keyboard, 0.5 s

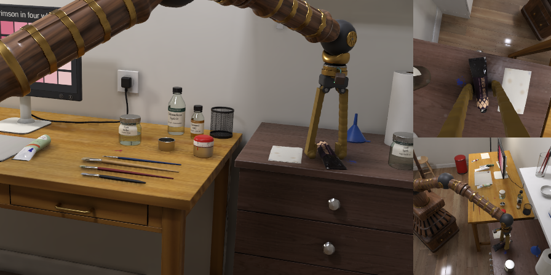R 357 420 1443, 0 100 0, -100 0 -9, 62. Camera 490, 1 26 96, 100 -5 0

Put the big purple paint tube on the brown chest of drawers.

> r2 x22
